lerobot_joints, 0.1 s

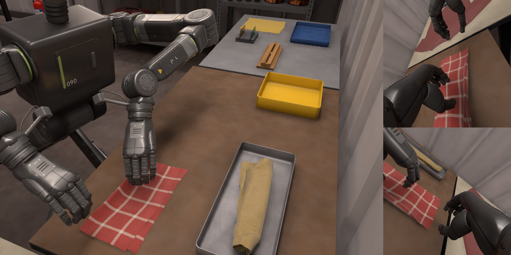R joints 110 86 -97 129 -112 55 -141, 451 -310 97, 13 5 -99, 97 22 14, 38, tips 15 20 124, 21 73 126, 4 73 125, -12 74 122, -28 75 110. L joints 108 10 -101 101 68 -50 49, 454 -132 57, 4 -1 -100, -60 80 -3, 44, tips 15 -18 124, 21 -76 125, 4 -76 125, -12 -77 121, -28 -79 109. Torso joints 200. Base. Camera 898 -500 607, -48 65 -59, 80 59 0
{"right_j1.pos": 109.7, "right_j2.pos": 85.6, "right_j3.pos": -97.4, "right_j4.pos": 129.1, "right_j5.pos": -112.0, "right_j6.pos": 54.5, "right_j7.pos": -141.4, "right_grip.pos": 39, "right_thumb_x.pos": 15.0, "right_thumb_y.pos": 20.4, "right_thumb_z.pos": 124.2, "right_index_x.pos": 20.7, "right_index_y.pos": 73.1, "right_index_z.pos": 125.6, "right_middle_x.pos": 3.8, "right_middle_y.pos": 73.0, "right_middle_z.pos": 125.2, "right_ring_x.pos": -12.2, "right_ring_y.pos": 73.6, "right_ring_z.pos": 121.6, "right_little_x.pos": -27.9, "right_little_y.pos": 75.1, "right_little_z.pos": 109.6, "left_j1.pos": 107.8, "left_j2.pos": 10.2, "left_j3.pos": -101.4, "left_j4.pos": 101.3, "left_j5.pos": 67.7, "left_j6.pos": -50.1, "left_j7.pos": 49.3, "left_grip.pos": 45, "left_thumb_x.pos": 14.8, "left_thumb_y.pos": -17.5, "left_thumb_z.pos": 124.2, "left_index_x.pos": 20.7, "left_index_y.pos": -75.8, "left_index_z.pos": 125.2, "left_middle_x.pos": 4.3, "left_middle_y.pos": -76.3, "left_middle_z.pos": 125.2, "left_ring_x.pos": -12.3, "left_ring_y.pos": -76.8, "left_ring_z.pos": 121.2, "left_little_x.pos": -27.8, "left_little_y.pos": -78.8, "left_little_z.pos": 109.1, "t1.pos": 200.4, "forward.pos": 0.0, "left.pos": 0.0, "turn_left.pos": 0.0}

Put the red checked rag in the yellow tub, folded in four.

{"right_j1.pos": 109.8, "right_j2.pos": 85.6, "right_j3.pos": -97.4, "right_j4.pos": 129.1, "right_j5.pos": -111.9, "right_j6.pos": 54.6, "right_j7.pos": -141.4, "right_grip.pos": 39, "right_thumb_x.pos": 14.8, "right_thumb_y.pos": 20.0, "right_thumb_z.pos": 124.5, "right_index_x.pos": 20.6, "right_index_y.pos": 72.9, "right_index_z.pos": 125.6, "right_middle_x.pos": 3.7, "right_middle_y.pos": 73.0, "right_middle_z.pos": 125.2, "right_ring_x.pos": -13.1, "right_ring_y.pos": 73.3, "right_ring_z.pos": 122.5, "right_little_x.pos": -28.0, "right_little_y.pos": 75.4, "right_little_z.pos": 109.4, "left_j1.pos": 106.9, "left_j2.pos": 9.3, "left_j3.pos": -100.8, "left_j4.pos": 95.2, "left_j5.pos": 78.8, "left_j6.pos": -45.6, "left_j7.pos": 30.6, "left_grip.pos": 46, "left_thumb_x.pos": 15.0, "left_thumb_y.pos": -16.9, "left_thumb_z.pos": 124.2, "left_index_x.pos": 20.8, "left_index_y.pos": -75.8, "left_index_z.pos": 125.0, "left_middle_x.pos": 4.3, "left_middle_y.pos": -76.3, "left_middle_z.pos": 125.2, "left_ring_x.pos": -12.3, "left_ring_y.pos": -76.9, "left_ring_z.pos": 121.2, "left_little_x.pos": -27.0, "left_little_y.pos": -79.2, "left_little_z.pos": 109.0, "t1.pos": 200.0, "forward.pos": 0.0, "left.pos": -0.2, "turn_left.pos": 0.0}
